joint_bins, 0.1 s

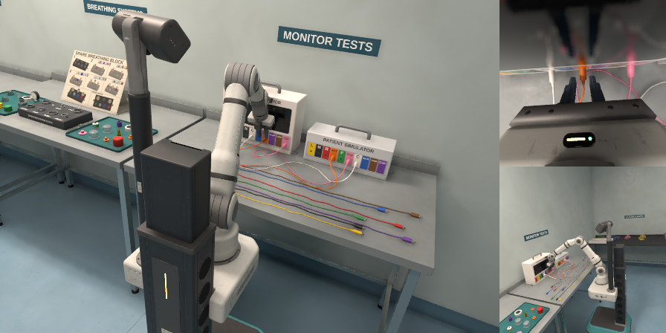R joints -11 27 94 -9 35 18, 693 102 900, 42 -1 -91, -2 -100 0, 25. Torso joints 351. Base. Camera -748 -417 1557, 82 32 -47, 40 -91 7

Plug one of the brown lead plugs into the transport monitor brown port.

127 123 132 136 128 112 57 128 128 128 128
